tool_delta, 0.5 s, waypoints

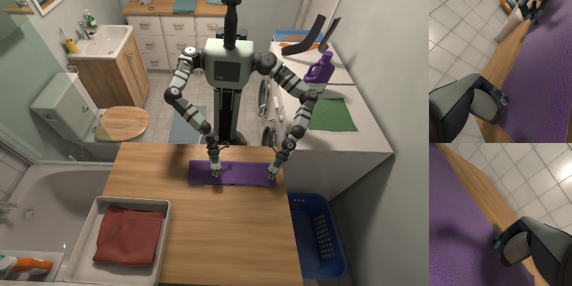R 17 979 490, 3 96 -29, 12 -29 -95, 0, tips 18 37 67, 15 40 104, 5 37 63, -8 34 56. L 285 976 480, -14 97 -20, 57 25 78, 0, tips 18 -37 68, 15 -39 104, 5 -36 63, -9 -33 56. Base. Camera 1821, 0 81 58, 100 0 0

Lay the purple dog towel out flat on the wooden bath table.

R499498506500500500501t500500500i500500500m500500500r500500500 L500501506500500500501t500500500i500499501m500500500r500500500 B500500500
